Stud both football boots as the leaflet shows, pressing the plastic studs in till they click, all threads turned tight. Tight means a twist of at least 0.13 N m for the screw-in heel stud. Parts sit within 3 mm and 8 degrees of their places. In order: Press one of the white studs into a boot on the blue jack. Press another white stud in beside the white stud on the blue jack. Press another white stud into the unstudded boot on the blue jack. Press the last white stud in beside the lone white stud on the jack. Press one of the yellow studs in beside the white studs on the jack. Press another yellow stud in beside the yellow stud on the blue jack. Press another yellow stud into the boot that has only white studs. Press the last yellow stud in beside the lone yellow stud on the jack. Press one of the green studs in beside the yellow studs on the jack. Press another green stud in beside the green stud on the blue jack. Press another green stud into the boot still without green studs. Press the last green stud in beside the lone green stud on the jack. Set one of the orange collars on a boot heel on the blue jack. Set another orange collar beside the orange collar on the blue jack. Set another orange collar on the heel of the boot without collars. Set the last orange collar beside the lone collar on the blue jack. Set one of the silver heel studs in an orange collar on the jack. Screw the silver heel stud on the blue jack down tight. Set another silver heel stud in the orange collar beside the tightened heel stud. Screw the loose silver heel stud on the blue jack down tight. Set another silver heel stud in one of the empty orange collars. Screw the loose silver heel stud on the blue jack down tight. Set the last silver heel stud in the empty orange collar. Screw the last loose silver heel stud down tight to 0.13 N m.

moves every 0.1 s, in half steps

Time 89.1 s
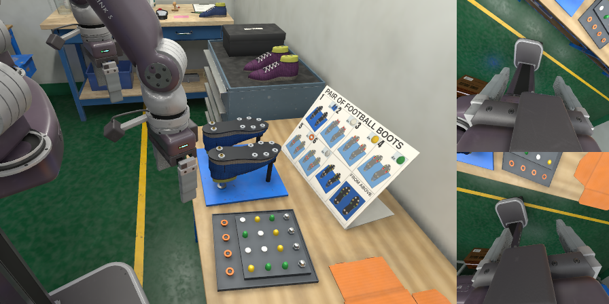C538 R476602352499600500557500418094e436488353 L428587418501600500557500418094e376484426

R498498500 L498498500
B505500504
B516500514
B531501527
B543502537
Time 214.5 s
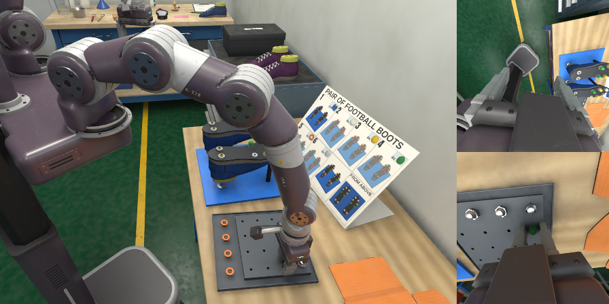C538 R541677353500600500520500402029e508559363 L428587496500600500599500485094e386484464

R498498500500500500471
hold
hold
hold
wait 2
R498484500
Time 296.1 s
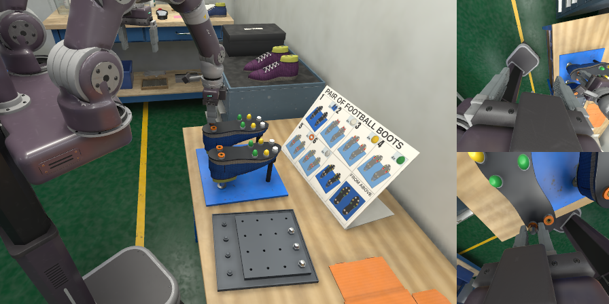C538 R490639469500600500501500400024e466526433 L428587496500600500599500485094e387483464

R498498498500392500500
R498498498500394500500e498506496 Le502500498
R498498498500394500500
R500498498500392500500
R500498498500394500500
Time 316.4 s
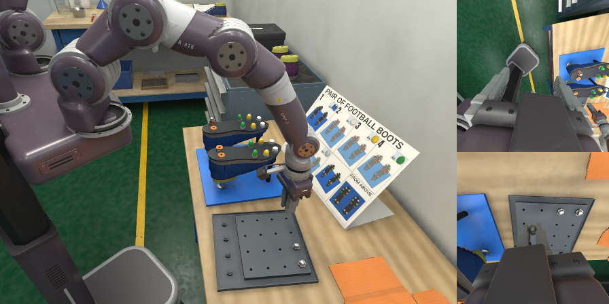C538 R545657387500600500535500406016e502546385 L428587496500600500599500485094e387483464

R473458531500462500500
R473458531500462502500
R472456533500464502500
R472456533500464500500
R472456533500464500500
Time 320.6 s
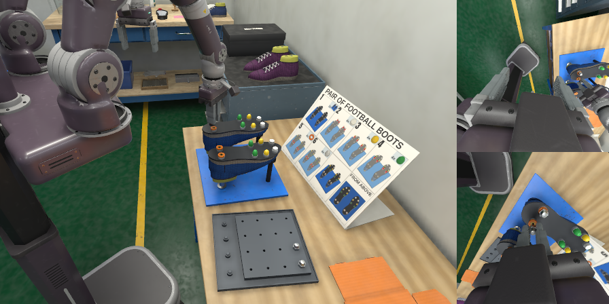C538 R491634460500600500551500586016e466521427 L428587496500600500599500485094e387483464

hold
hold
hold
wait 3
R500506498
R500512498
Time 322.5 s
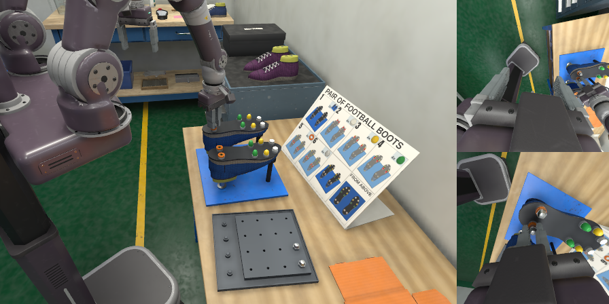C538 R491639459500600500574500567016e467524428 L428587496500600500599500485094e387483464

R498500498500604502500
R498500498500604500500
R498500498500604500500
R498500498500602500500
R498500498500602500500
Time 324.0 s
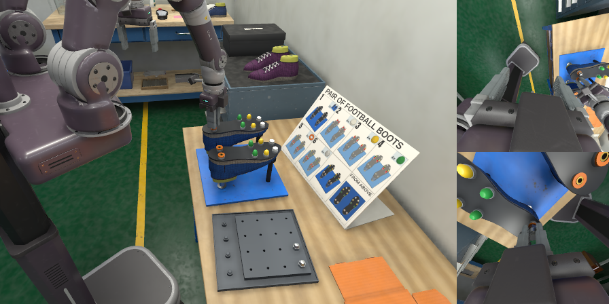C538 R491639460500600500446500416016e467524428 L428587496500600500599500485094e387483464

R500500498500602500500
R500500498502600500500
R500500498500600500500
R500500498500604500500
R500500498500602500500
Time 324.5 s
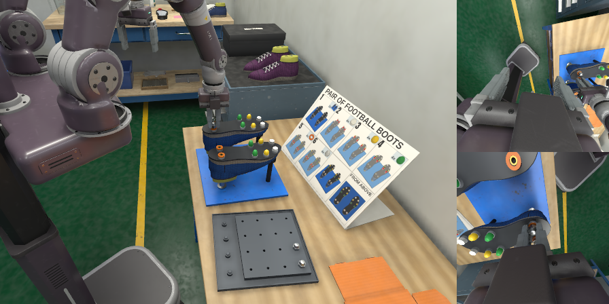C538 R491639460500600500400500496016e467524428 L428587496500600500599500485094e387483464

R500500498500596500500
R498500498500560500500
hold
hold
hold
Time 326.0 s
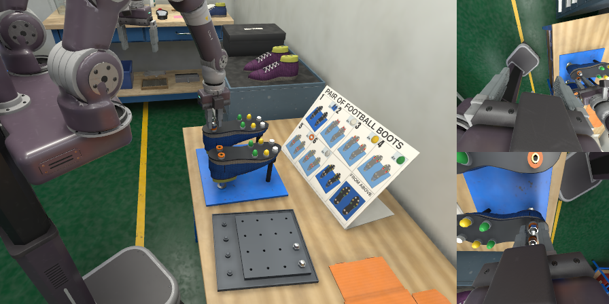C538 R491639460500600500413500451024e467524428 L428587496500600500599500485094e387483464

R498496498500392498500
R498496498500394500500
R498496500500392500500e498504496 Le502500498
R498496500500392500500
R498496498500394500500
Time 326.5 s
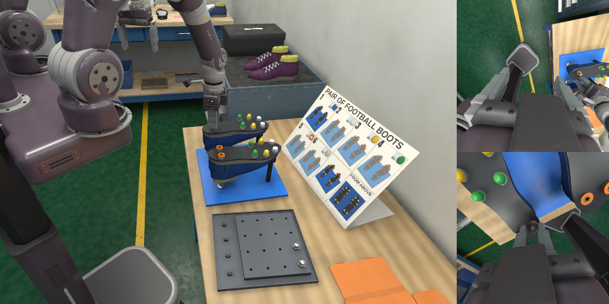C538 R491638460500600500494500400024e466524428 L428587496500600500599500485094e387483464

R500498498500392500500
R500498498500392500500
R498498498500394498500
R498498498500392498500
R498498498500392500500
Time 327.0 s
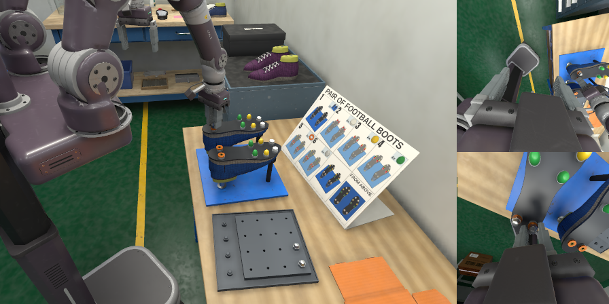C538 R491638459500600500581500442024e467523427 L428587496500600500599500485094e387483464

R498500498500392500500
R498500498500392498500
R498500498500392498500
R500500500500394500500
R500500500500392500500
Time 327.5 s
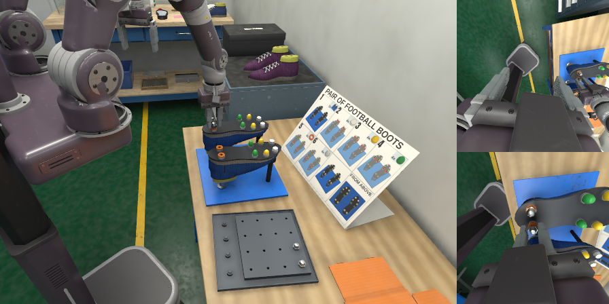C538 R491638460499600500593500538024e467523428 L428587496500600500599500485094e387483464

R498500498500394498500
R498500498500392498500
R498500500500392498500
R500500500500392500500
R500500498500392500500
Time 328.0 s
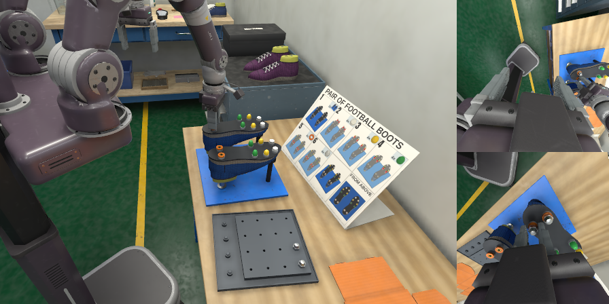C538 R492639460499600500517500599024e467524428 L428587496500600500599500485094e387483464

R498500498500416500500
R498500498500460498500
hold
hold
R498498500500502500476
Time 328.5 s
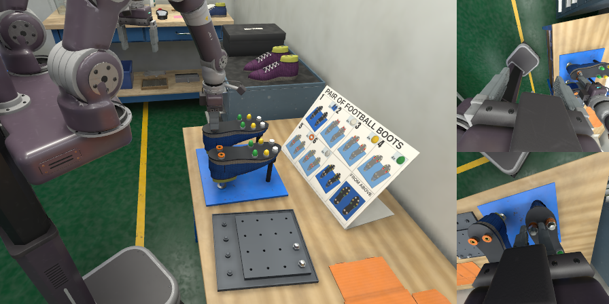C538 R492639459500600500489500599024e467524428 L428587496500600500599500485094e387483464

hold
hold
hold
R498498498500508500500
R498498498500544500500e499506494 Le502500500
R498500498500584500500
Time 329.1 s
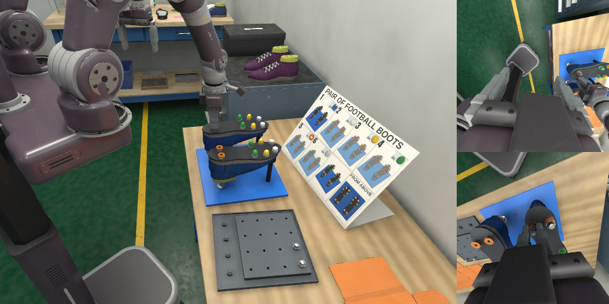C538 R491639460500600500504500600016e467524428 L428587496500600500599500485094e387483464

R498500498500602500500
R498500498500606502500
R498500498502608502500
R498500498500608500500
R498500498500608500500
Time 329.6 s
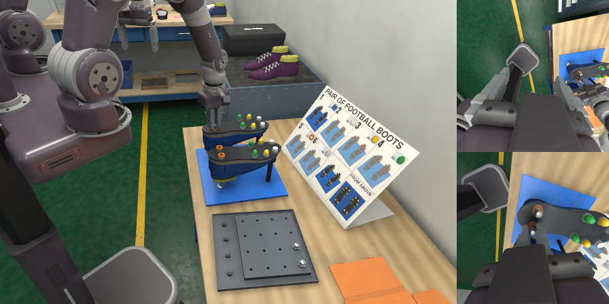C538 R491639459500600500585500552016e467524428 L428587496500600500599500485094e387483464

R498500500500608500500
R498500500500608500500
R498500500502606500500
R500500500502606500500
R500500500500606500500
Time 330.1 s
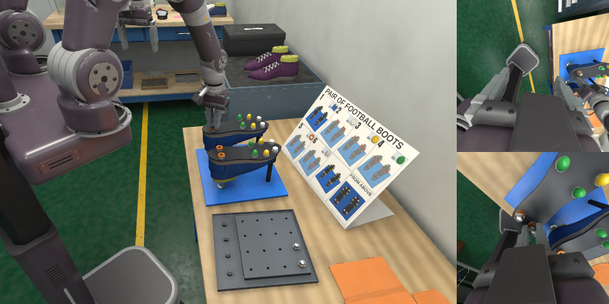C538 R491639459500600500590500456016e467524428 L428587496500600500599500485094e387483464

R500500498500608500500
R500500498502608500500
R500500498502608500500
R500500500502608500500
R500500498502606500500e498506496 Le500500500
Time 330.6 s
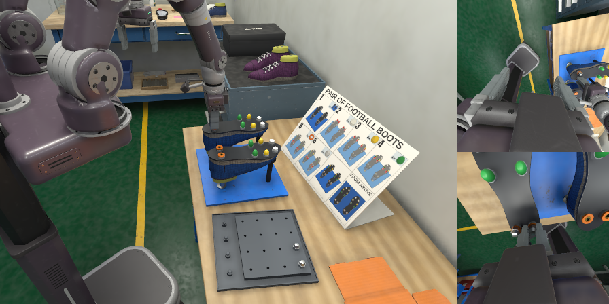C538 R491639459500600500510500401016e467524429 L428587496500600500599500485094e387483464

R500500498502608500500
R500500498500608500500
R500500498500608500500
R500500498502608500500
R500500498502606500500
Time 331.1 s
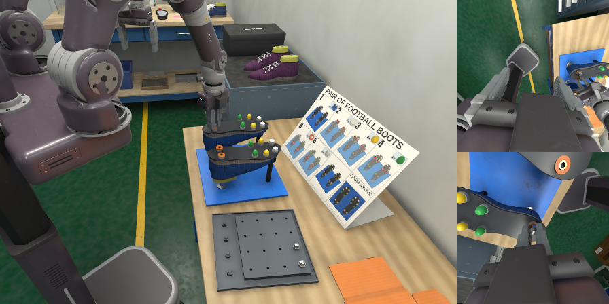C538 R491639460500600500421500438016e467524428 L428587496500600500599500485094e387483464

R500500498500606500500
R500500498500608500500
R500500498500610500500
R500500498500600500500
R498500498500562500500
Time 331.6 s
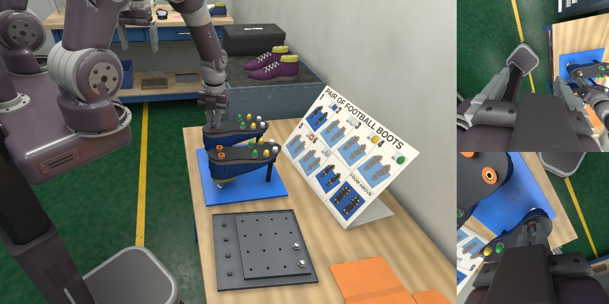C538 R491639460500600500405500531016e467524428 L428587496500600500599500485094e387483464

hold
R498500498500504500500
hold
hold
R498500498500498500510
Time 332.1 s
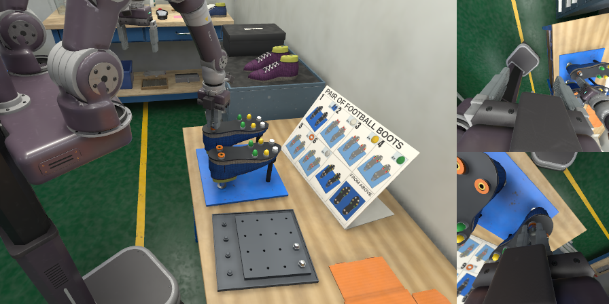C538 R491639460500600500409500541016e467524428 L428587496500600500599500485094e387483464

R498500498500498500508
hold
hold
R500496500500494500500
R500496498500456500500
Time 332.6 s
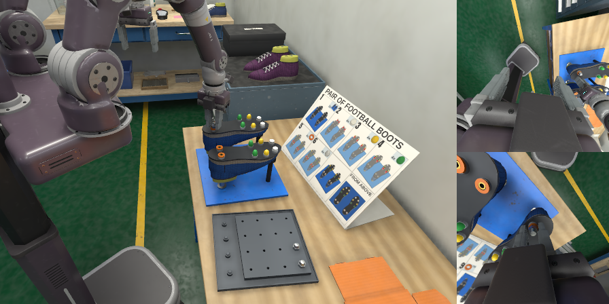C538 R491639460500600500408500539024e467524428 L428587496500600500599500485094e387483464

R498496498500416500500
R498496498500396500500
R498496500500392500500
R498496498500392500500
R498496498502392500500e497502494 Le502500498
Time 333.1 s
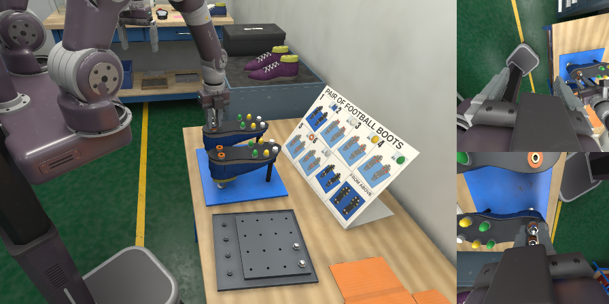C538 R491639459500600499413500451024e467524428 L428587496500600500599500485094e387483464

R498496498502394500500
R498496498500392500500
R500496500500390498500
R500498500500392498500
R498498498500394500500
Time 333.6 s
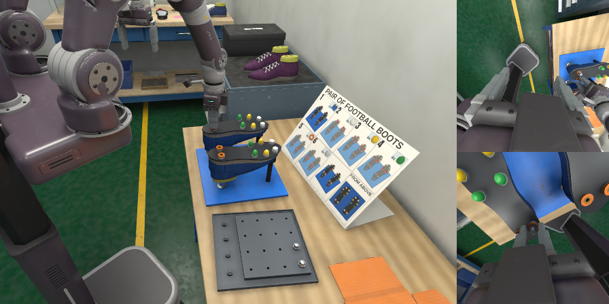C538 R492638460500600500495500400024e467524428 L428587496500600500599500485094e387483464

R498498498500394500500
R498498498500392500500
R498498498500392500500
R498498498500392498500
R498498498500392498500
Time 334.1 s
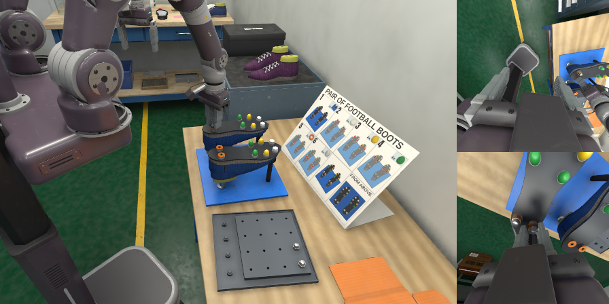C538 R491638459500600500582500443024e467523428 L428587496500600500599500485094e387483464

R498500500500394500500
R498500500500394500500
R500500498500392498500
R500500498500394498500
R498500498500392498500
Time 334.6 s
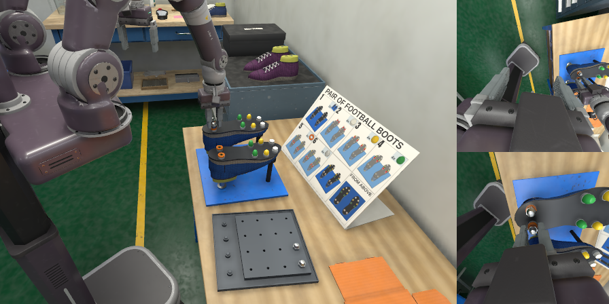C538 R491639459500600500592500538024e467524428 L428587496500600500599500485094e387483464

R498500500500394500500
R498500500500392500500
R500500498500392498500
R498500498500394498500e496506496 Le502500498
R498500498500400500500
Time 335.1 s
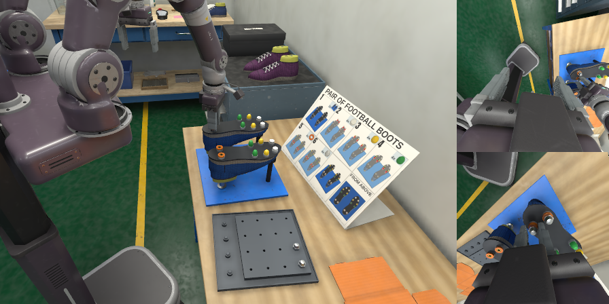C538 R491639460500600500517500598024e467524428 L428587496500600500599500485094e387483464

R498500498500438500500
R498498498500478500500
R498498500
hold
R498498498500502500476
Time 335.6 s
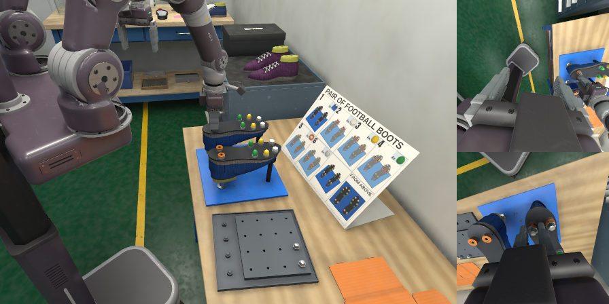C538 R491639460500600500489500599024e467525428 L428587496500600500599500485094e387483464

hold
hold
hold
R500498498500506500500
R500500498500544500500
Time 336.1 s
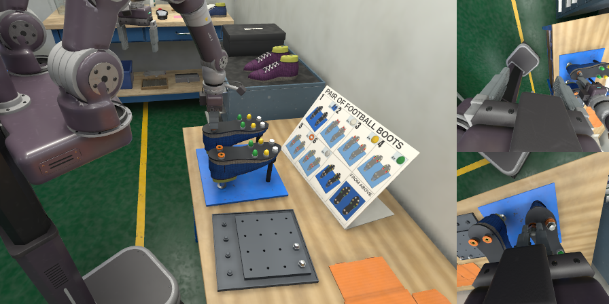C538 R491639460499600500491500600016e467525428 L428587496500600500599500485094e387483464

R500500498500586500500
R500500498500604500500
R500500498500606500500
R500500498500606500500
R500500498500608500500
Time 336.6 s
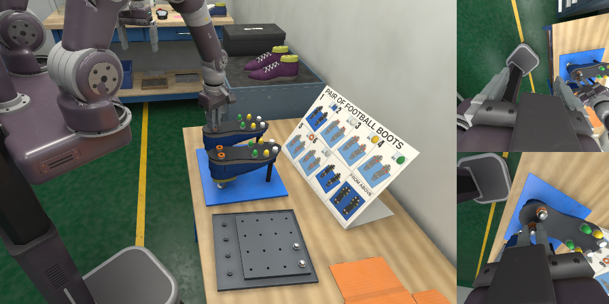C538 R491639460500600500573500568016e467524428 L428587496500600500599500485094e387483464

R498500498500608500500
R498500498500608500500
R498500498500606500500
R498500498500606500500
R498500498500608500500
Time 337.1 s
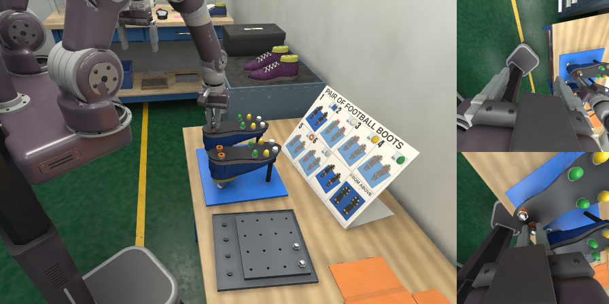C538 R491639460500600500597500475016e467524428 L428587496500600500599500485094e387483464

R498500498500608502500
R498500498502608502500
R498500498502608500500e498506496 Le500500502
R498500498500608500500
R498500498500608500500
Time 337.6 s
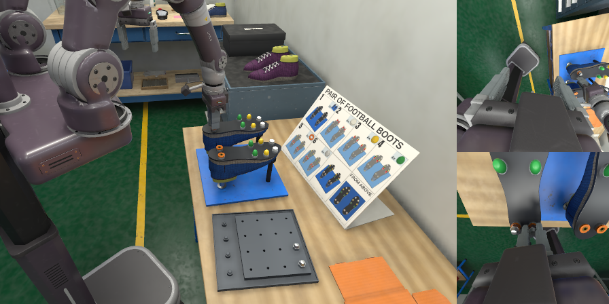C538 R491639460500600500530500405016e467524428 L428587496500600500599500485094e387483464

R498500498500606500500
R498500498502606500500
R498500498502608500500
R498500498500608500500
R498500498500608502500
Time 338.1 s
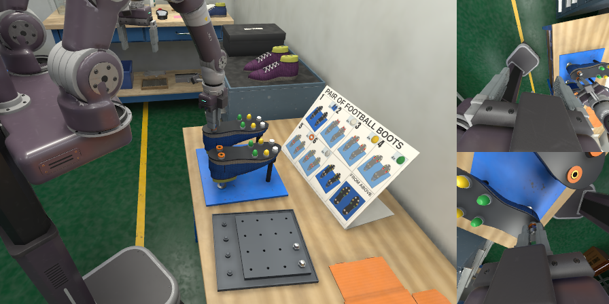C538 R491639460501600500435500424016e467524428 L428587496500600500599500485094e387483464

R498500498502608502500
R498500498500606500500
R500500498500608500500
R500500498500608500500
R500500498500602500500
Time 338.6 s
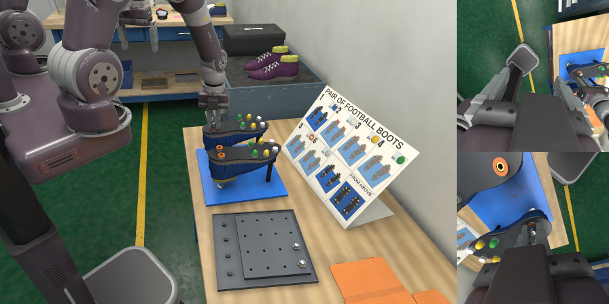C538 R491639460500600500401500514016e467524428 L428587496500600500599500485094e387483464

R500500498500562500500
R498500498500522500500
hold
hold
R500500498500500500510
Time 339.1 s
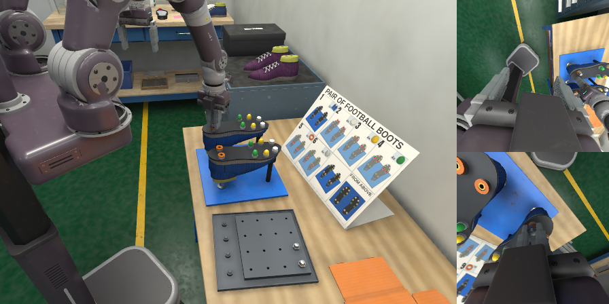C538 R491639460500600500409500541016e467524429 L428587496500600500599500485094e387483464

R500500498500500500508
hold
hold
R498498500500492500500
R498496500500454500500
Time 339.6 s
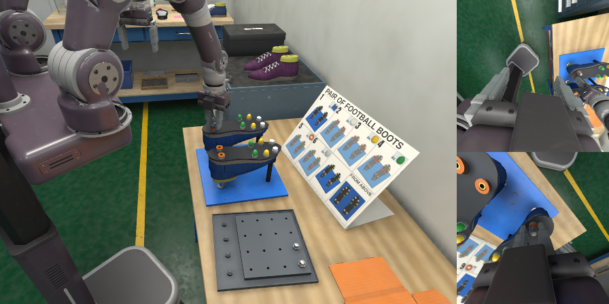C538 R492640459500600500408500539024e467524429 L428587496500600500599500485094e387483464

R498496500500414498500e494502495 Le502500498
R498496498500396498500
R498496498500392500500
R498496500500394500500
R500496500500394500500
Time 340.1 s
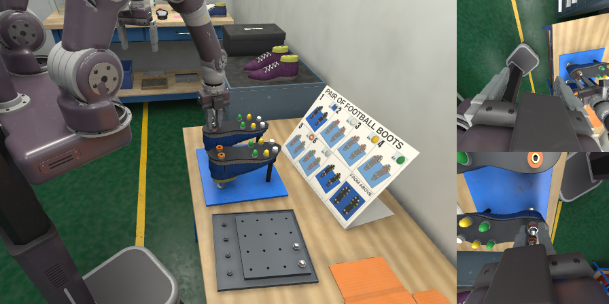C538 R491639460500600500413500451024e467524428 L428587496500600500599500485094e387483464

R500496498500392500500
R498496498500392500500
R498496498500392500500
R498496498500392500500
R498498498500392500500
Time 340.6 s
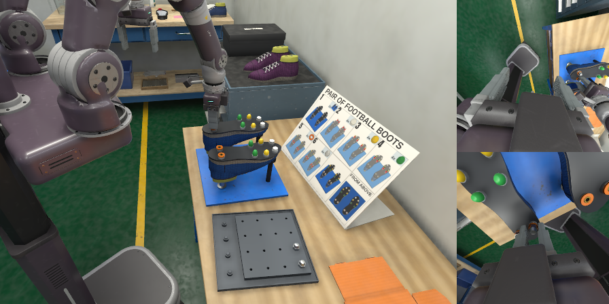C538 R491638459500600500495500400024e467524428 L428587496500600500599500485094e387483464

R498498498500392500500
R498498498500394500500
R498498500500394498500
R498498500500392498500
R500498498500392500500
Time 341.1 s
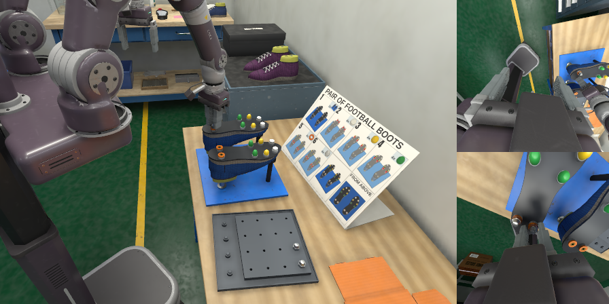C538 R491638460500600500581500442024e467523428 L428587496500600500599500485094e387483464

R500500498500392500500e498506496 Le502500498
R498500500500392500500
R498500498500392498500
R498500498500392498500
R498500498500392500500
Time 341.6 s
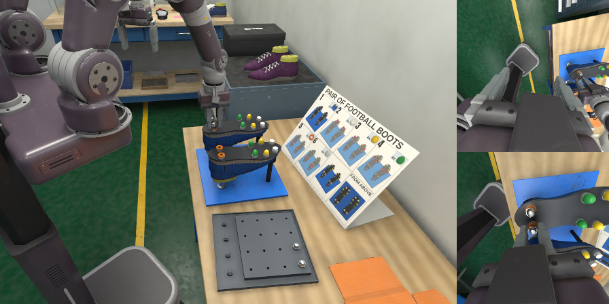C538 R491639459500600500593500538024e467524428 L428587496500600500599500485094e387483464

R498500500500392500500
R500500500500394498500
R500500498500392498500
R498500498500394500500
R498500498500400500500
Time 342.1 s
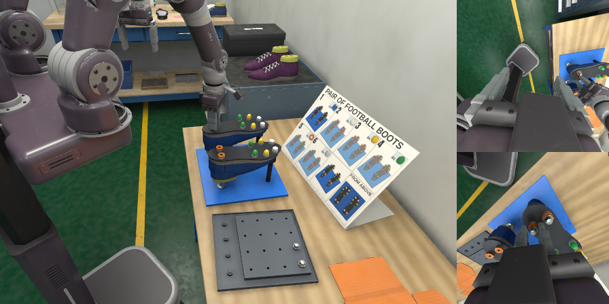C538 R491639460500600500518500598024e467524428 L428587496500600500599500485094e387483464

R498500498500436500500
hold
hold
hold
R498498500500500498476
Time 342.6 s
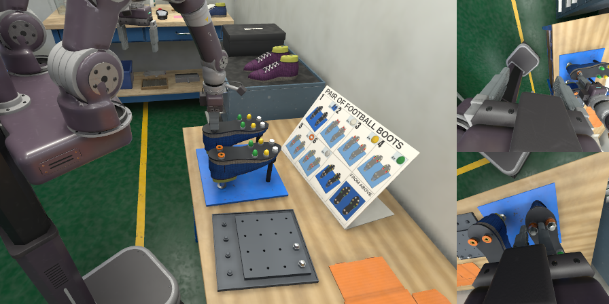C538 R491639459499600500489500599024e467524428 L428587496500600500599500485094e387483464

hold
hold
hold
R498500498500524500500
R498500498502568500500
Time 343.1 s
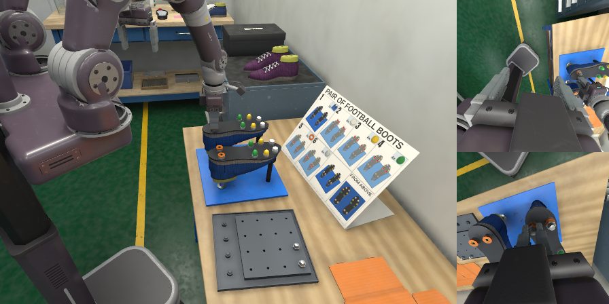C538 R491639460500600500496500600016e467524428 L428587496500600500599500485094e387483464

R498500498502598500500
R498500498500606502500
R498500498500606502500
R498500500500606500500
R498500500500608500500
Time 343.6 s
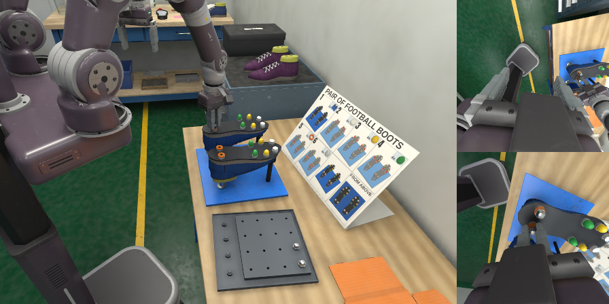C538 R491639459500600500580500560016e467524428 L428587496500600500599500485094e387483464

R498500500500608500500
R498500500500606500500e498506496 Le500500502
R498500500502606500500
R500500500502608500500
R500500500502608500500
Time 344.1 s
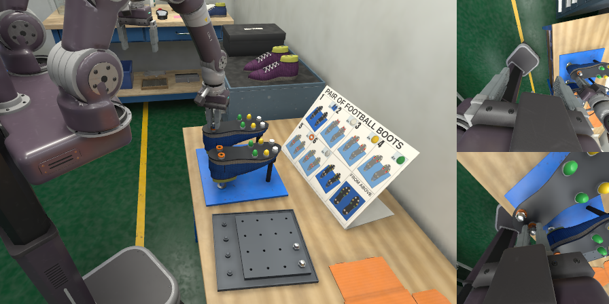C538 R491639459500600500594500465016e467525428 L428587496500600500599500485094e387483464

R500500500500608500500
R500500500502608500500
R500500500502606500500
R500500500502608500500
R500500498502608500500
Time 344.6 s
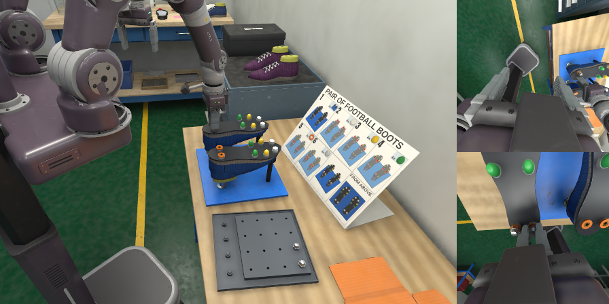C538 R491639459500600500521500402016e467524428 L428587496500600500599500485094e387483464

R500500498502608500500
R500500498502608500500
R500500498502608500500
R500500498502608500500
R500500498500608500500
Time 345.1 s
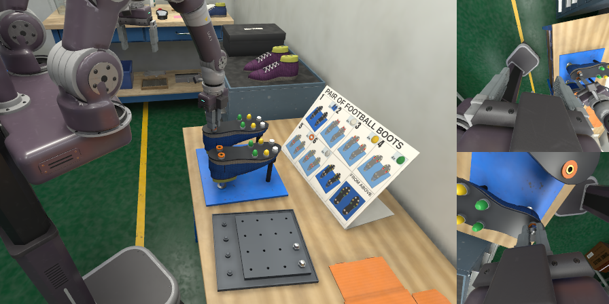C538 R491640460500600500428500430016e467524429 L428587496500600500599500485094e387483464

R500500498500608500500
R500500498500608500500e498506496 Le500500500
R500500498500606500500
R500500498502606500500
R498500498502584500500
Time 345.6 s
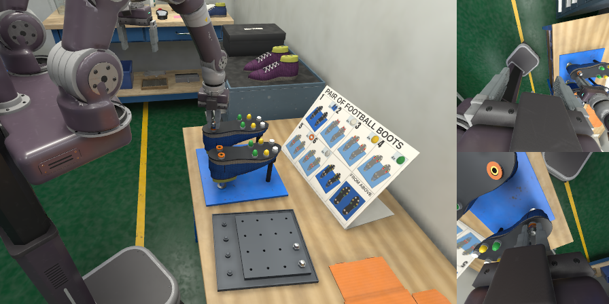C538 R491640460500600500403500523016e467525428 L428587496500600500599500485094e387483464

R498500498500542500500
hold
hold
hold
R498500498500500500510
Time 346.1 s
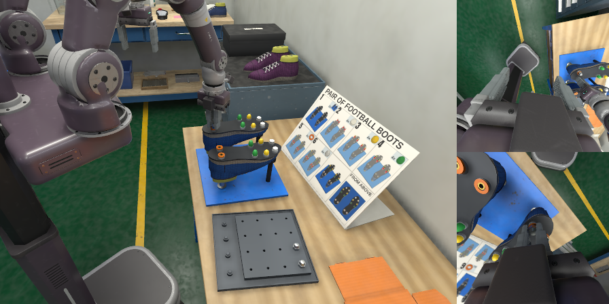C538 R491640460500600500409500541016e467525428 L428587496500600500599500485094e387483464

R498500498500500500508
hold
hold
R500498500500476500500
R500496498500432500500
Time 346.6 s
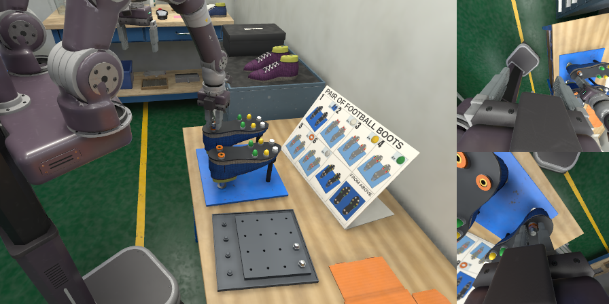C538 R491640460500600500404500528024e467525428 L428587496500600500599500485094e387483464

R498496498500402500500
R498496498500394500500
R498496500500392500500
R498496500500392500500
R498496498500392500500
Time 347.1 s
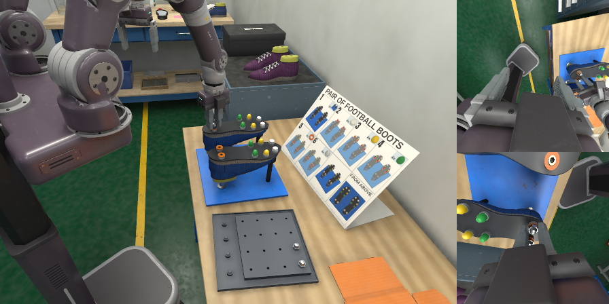C538 R491639460500600500424500435024e467524428 L428587496500600500599500485094e387483464

R498496498500394500500
R498496498500392500500
R498496498500392500500
R500498498500392500500
R500498500502392500500
